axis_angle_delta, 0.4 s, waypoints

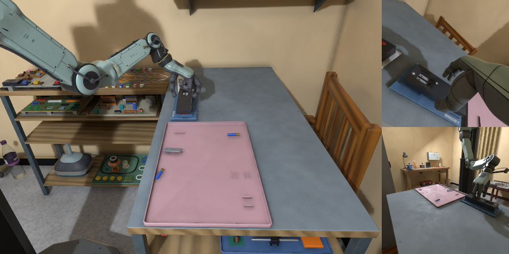R 629 409 871, 2 0 -100, 97 -26 2, 71, tips 19 9 148, 31 99 150, 8 99 149, -13 50 71. Camera 432 -659 1359, 17 84 -52, 98 -22 -3

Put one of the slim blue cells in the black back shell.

position: 0.0 0.0 1.0; rotation: -0.69 0.71 0.13 0.1; gripper: 7.3; thumb: 0.1 0.1 0.1; index: 0.0 0.3 0.0; middle: 0.0 0.3 0.1; ring: 0.0 -0.1 0.8
